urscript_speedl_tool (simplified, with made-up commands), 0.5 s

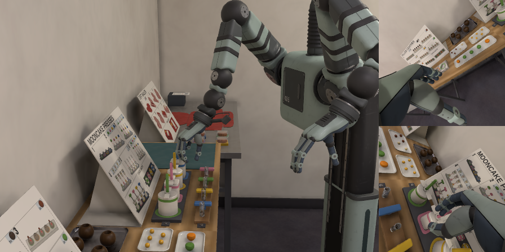R -2 484 1379, 4 100 -8, -92 0 -40, 23, tips 13 21 104, 20 57 105, 5 57 105, -8 34 55. L 271 352 954, 0 100 0, 97 0 25, 81, tips 13 10 103, 18 -89 104, 3 -89 105, -11 -90 102. Base. Camera 625, 0 26 96, 100 2 0

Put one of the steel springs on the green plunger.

right: speedl(in_tool([0.175, 0.035, 0.119, 0.03, -0.13, -0.43]), a=5)
right: rq_move(167)
right: set_thumb([0.000, -0.005, 0.001])
right: set_index([0.001, 0.004, 0.000])
right: set_middle([0.000, 0.007, 0.001])
right: set_ring([0.000, 0.000, 0.002])
left: speedl(in_tool([0.000, 0.000, 0.000, 0.00, 0.00, 0.00]), a=5)
left: rq_move(0)
left: set_thumb([0.000, 0.000, 0.000])
left: set_index([0.000, 0.000, 0.000])
left: set_middle([0.000, 0.000, 0.000])
left: set_ring([0.000, 0.000, 0.000])
set_base([0.000, 0.000, 0.000])
